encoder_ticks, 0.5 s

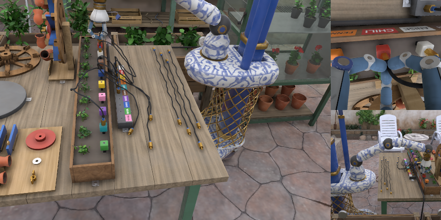R joints 8 53 -5 48 15 78 -72, 677 -63 136, 6 18 -98, 52 83 18, 4, tips 0 -7 130, 10 6 132, -9 6 131. Torso joints 493. Base. Camera 699 1331 805, -22 -74 -63, -97 21 9
2139,2651,1989,2595,2223,2940,1225,4,0,-7,130,10,6,132,-9,6,131,493,0,0,2048

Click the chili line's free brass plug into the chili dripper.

2137,2668,1987,2598,2220,2931,1225,22,0,13,113,-20,-11,98,20,-11,98,491,0,0,2048
